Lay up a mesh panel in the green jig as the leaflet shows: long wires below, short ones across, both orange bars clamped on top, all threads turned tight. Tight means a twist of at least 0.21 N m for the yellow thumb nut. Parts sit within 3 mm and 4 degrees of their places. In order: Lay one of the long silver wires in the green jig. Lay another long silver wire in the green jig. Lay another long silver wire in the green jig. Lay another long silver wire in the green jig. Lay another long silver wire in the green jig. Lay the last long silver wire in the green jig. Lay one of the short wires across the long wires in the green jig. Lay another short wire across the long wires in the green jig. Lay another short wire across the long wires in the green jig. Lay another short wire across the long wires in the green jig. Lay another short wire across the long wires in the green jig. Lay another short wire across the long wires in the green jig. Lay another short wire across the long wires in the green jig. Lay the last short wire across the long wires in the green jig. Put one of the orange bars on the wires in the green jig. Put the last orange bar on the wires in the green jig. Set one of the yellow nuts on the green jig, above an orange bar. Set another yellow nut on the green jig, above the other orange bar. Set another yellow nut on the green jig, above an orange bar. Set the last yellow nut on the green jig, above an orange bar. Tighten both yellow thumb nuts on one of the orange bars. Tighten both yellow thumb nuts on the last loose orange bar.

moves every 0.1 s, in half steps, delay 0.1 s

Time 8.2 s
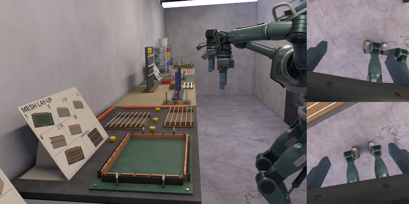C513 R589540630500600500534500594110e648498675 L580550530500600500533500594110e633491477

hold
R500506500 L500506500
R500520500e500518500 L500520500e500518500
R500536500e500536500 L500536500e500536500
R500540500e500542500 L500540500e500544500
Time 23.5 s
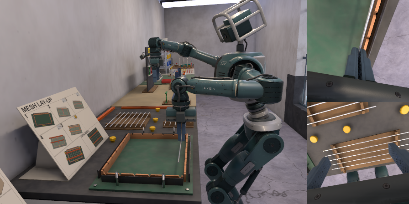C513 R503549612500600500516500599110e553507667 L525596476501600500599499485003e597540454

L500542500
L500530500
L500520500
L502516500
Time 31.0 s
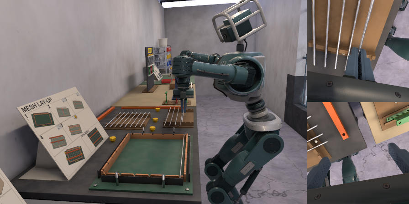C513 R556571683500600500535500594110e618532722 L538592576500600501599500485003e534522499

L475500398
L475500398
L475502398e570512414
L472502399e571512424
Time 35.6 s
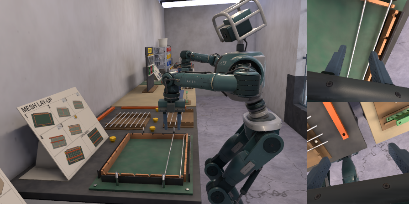C513 R556571683500600500535500594110e618532722 L519588507500600500599500485044e575533459

L521484602
L521486602
L521486604
L519484601e433466550
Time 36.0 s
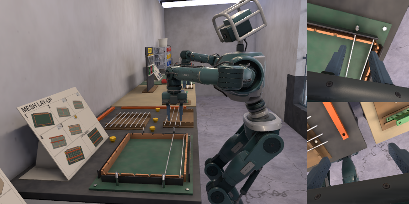C513 R556571683500600500535500594110e618532722 L524585529500600500599500485044e561527467

L521484602e433462558
L519484601
L521484604
L521484602
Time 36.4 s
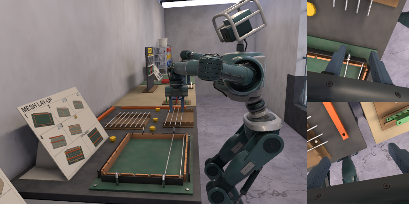C513 R556571683500600500535500594110e618532722 L528581552500600500599500485044e546520482

L519484601e446468588
L519484601
L519484601
L521486604
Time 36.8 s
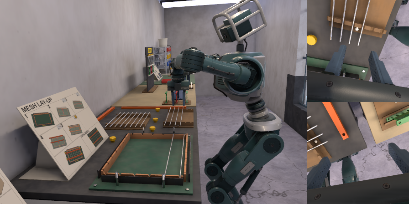C513 R556571683500600500535500594110e618532722 L532578574500600500599500485044e536514502

L521486604e474478603
L521484604
L519482601
L519486595
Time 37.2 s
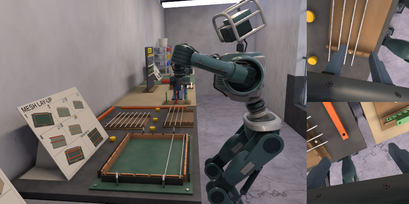C513 R556571683500600500535500594110e618532722 L537574596500600500599500485044e531510524

L515488577
L512492554
L506496526
hold
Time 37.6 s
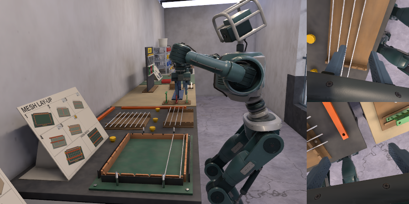C513 R556571683500600500535500594110e618532722 L540572611500600500599500485044e531510537

L498500500
hold
L500502500500500500474
L500520500e500500502
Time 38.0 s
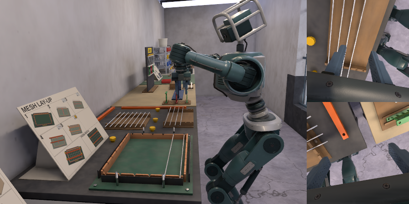C513 R556571683500600500535500594110e618532722 L540572611500600500599500485044e531510537

L498544500
L498568500
L500588500
L500594500
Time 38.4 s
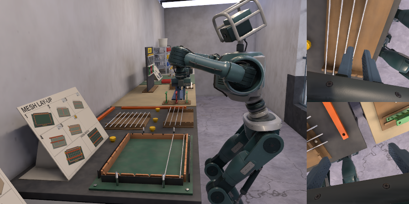C513 R556571683500600500535500594110e618532722 L540586611500600500599500485018e529516538

L500588500e492540517
L500572500
L498556500
L500544500
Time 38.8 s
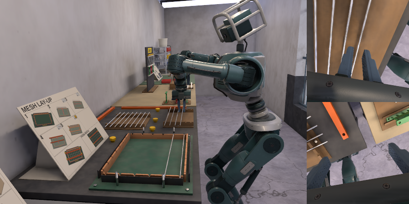C513 R556571683500600500535500594110e618532722 L540601611500600500599500485018e528522540

L500534500
L500520500
hold
hold
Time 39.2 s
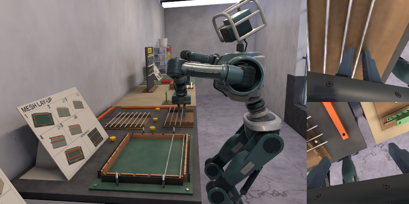C513 R556571683500600500535500594110e618532722 L540607611500600500599500485018e527526541

L500500500
L500500500500500500482
hold
hold
hold
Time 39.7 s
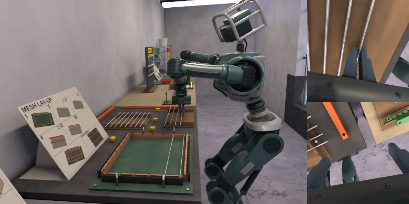C513 R556571683500600500535500594110e618532722 L540607611500600500599500485003e527526541

hold
hold
L500478500
L499454496
L495434478e505458470
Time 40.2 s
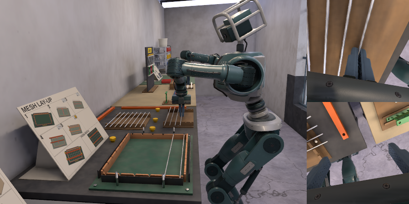C513 R556571683500600500535500594110e618532722 L540606611500600500599500485003e527526541

L488430456
L480452429
L472482409
L468498400e512496396
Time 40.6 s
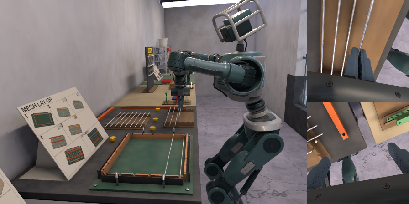C513 R556571683500600500535500594110e618532722 L536592600500600501599500485003e528518524

L470502399e520498398
L470502399e526504399
L470500399e533506403
L470500399e540506407
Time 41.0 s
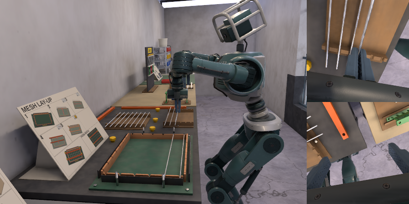C513 R556571683500600500535500594110e618532722 L531593580500600501599500485003e532518507

L470500399e546510408
L470500400e551512413
L470500400
L470502399
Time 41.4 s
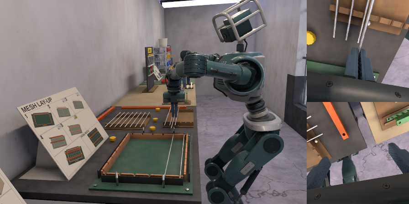C513 R556571683500600500535500594110e618532722 L523593556500600501599500485003e545521482

L470500399
L468500398
L468500400e557518450
L470502400e555512457
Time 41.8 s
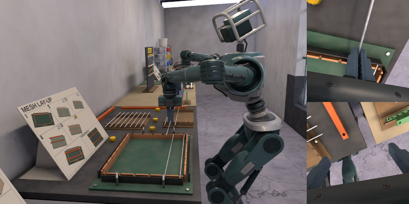C513 R556571683500600500535500594110e618532722 L517593533500600500599500485003e558526469

L470500400500500502500
L470500400
L470500400
L468500400
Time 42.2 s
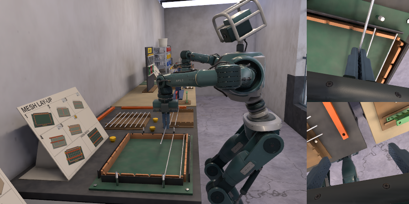C513 R556571683500600500535500594110e618532722 L510593512500600501599500485003e569530462

L468500398
L470500400
L471500405
L477500423
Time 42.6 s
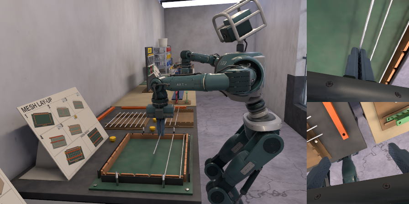C513 R556571683500600500535500594110e618532722 L504593490500600501599500485003e573533460

L485502449
L491500475
hold
hold
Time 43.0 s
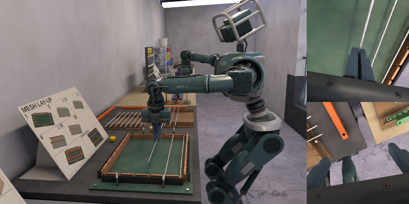C513 R556571683500600500535500594110e618532722 L501593480500600500599500485003e574533460

L500500500
L500502500e502494500
L500518500e498494501
L500536502
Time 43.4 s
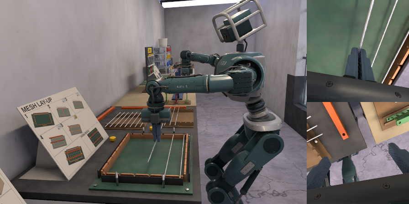C513 R556571683500600500535500594110e618532722 L501593480500600500599500485003e574533460

L500546500
L500546500
L500534500500500500500
L500524500
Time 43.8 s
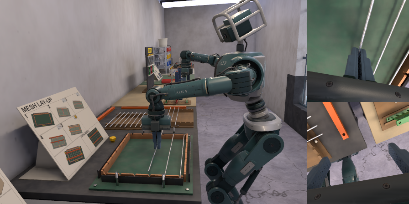C513 R556571683500600500535500594110e618532722 L501603480500600500599500485003e572534460

L500518500
L500514500
L500508500
L500504500500500500513
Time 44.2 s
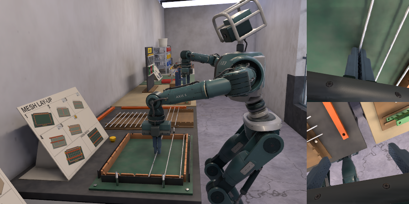C513 R556571683500600500535500594110e618532722 L501607480500600500599500485003e572534461

hold
hold
hold
hold
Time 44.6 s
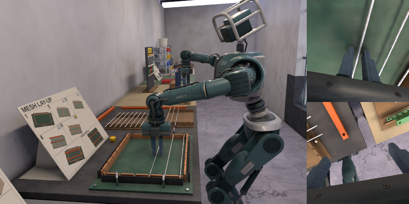C513 R556571683500600500535500594110e618532722 L501607480500600500599500485016e572534461

hold
L500476500
L501452502500500500528
L505432522
L510426545
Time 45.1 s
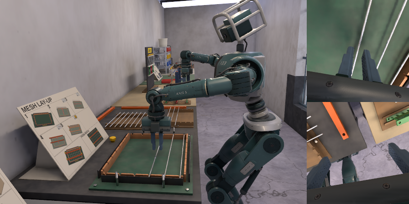C513 R556571683500600500535500594110e618532722 L502598482500600500599500485026e573533460

L518446570
L524470592
L524482600e476480513
L525484602500500498500
